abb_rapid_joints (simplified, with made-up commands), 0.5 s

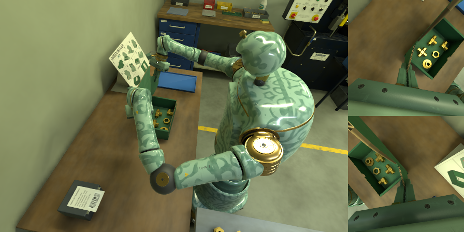R joints 71 50 -42 99 122 -119 20, 549 -264 990, 19 31 -93, 87 -50 1, 2. L joints 84 24 -61 95 110 -110 37, 553 44 988, 18 -34 -92, -89 -46 -1, 2. Torso joints 269. Base. Camera 345 560 1609, 6 -67 -74, -98 -16 7
T_ROB_R: MoveAbsJ [71.4,49.5,-41.5,99.1,122.0,-119.3,20.3], v10, fine, tool0;
T_ROB_R: g_MoveTo 2.0;
T_ROB_L: MoveAbsJ [83.7,23.7,-60.7,94.9,110.0,-110.0,36.8], v10, fine, tool0;
T_ROB_L: g_MoveTo 2.1;
Set_torso [268.9];
Set_base [0.0,0.0,0.0];

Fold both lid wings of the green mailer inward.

T_ROB_R: MoveAbsJ [79.6,51.1,-57.0,116.9,108.6,-119.0,88.6], v150, fine, tool0;
T_ROB_R: g_MoveTo 0.2;
T_ROB_L: MoveAbsJ [95.9,17.0,-78.4,101.2,105.6,-115.5,108.3], v150, fine, tool0;
T_ROB_L: g_MoveTo 0.0;
Set_base [0.1,0.0,0.0];
